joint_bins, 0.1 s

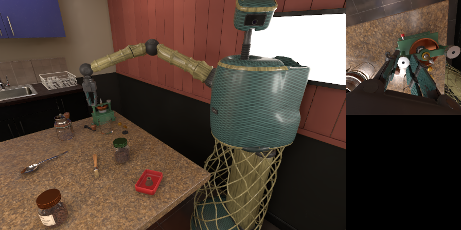R joints 123 43 34 68 126 72 104, 881 -532 170, 0 0 -100, -99 11 0, 27. Torso joints 806. Base. Camera 730 838 637, -29 -86 -41, -95 32 0

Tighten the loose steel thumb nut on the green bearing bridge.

130 125 122 127 133 126 167 0 128 128 128 128
